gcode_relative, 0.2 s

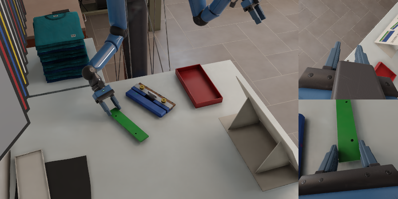R 420 -410 32, 81 16 -57, 21 -98 1, 49. L 515 375 353, 66 24 -71, 34 -94 0, 37. Camera 1445 -810 1186, -61 36 -70, 51 86 0

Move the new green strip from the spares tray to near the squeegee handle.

T1 G91 G1 X0.0 Y-0.3 Z-11.0 A0.0 B0.0 C0.0 S38.6
